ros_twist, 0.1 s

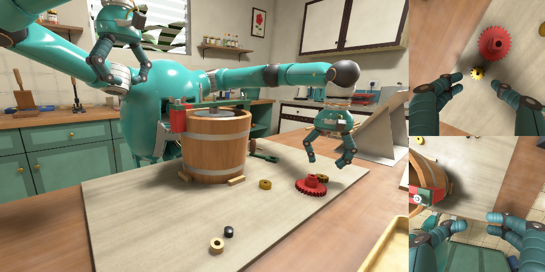R 431 -284 287, -2 -1 -100, 29 -96 0, 29, tips 0 -24 129, 12 22 131, -12 23 131. L 681 185 78, 1 -1 -100, -87 -49 0, 50, tips 0 34 145, 12 -33 146, -12 -33 147. Base. Camera 889 -399 296, -78 56 -28, 59 81 0

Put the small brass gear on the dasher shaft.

right_twist: {linear: {x: 0.000, y: 0.000, z: 0.000}, angular: {x: 0.00, y: 0.00, z: 0.00}}
right_gripper: {position: 0.029}
right_thumb: {thumb_x: 0.000, thumb_y: 0.000, thumb_z: 0.000}
right_index: {index_x: 0.000, index_y: 0.000, index_z: 0.000}
right_middle: {middle_x: 0.000, middle_y: 0.000, middle_z: 0.000}
left_twist: {linear: {x: -0.004, y: -0.009, z: -0.111}, angular: {x: 0.00, y: 0.00, z: 0.00}}
left_gripper: {position: 0.050}
left_thumb: {thumb_x: 0.000, thumb_y: 0.000, thumb_z: 0.000}
left_index: {index_x: 0.000, index_y: 0.000, index_z: 0.000}
left_middle: {middle_x: 0.000, middle_y: 0.000, middle_z: 0.000}
cmd_vel: {linear: {x: 0.000, y: 0.000}, angular: {z: 0.00}}
